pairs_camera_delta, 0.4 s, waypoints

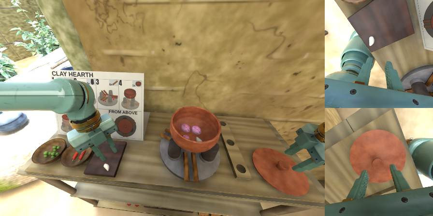R 436 171 377, -1 74 67, -34 63 -70, 48. L -179 147 376, 16 84 52, 72 -46 52, 29. Base. Head 5 41. Camera 1281, 0 -75 -66

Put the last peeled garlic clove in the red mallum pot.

R: position x=+0 y=+0 z=+0 rotation rx=+0.0 ry=+0.1 rz=+0.0 | L: position x=-30 y=+20 z=+4 rotation rx=-0.6 ry=-0.1 rz=+0.1 | base forward=+0 left=+0 turn_left=+0.0
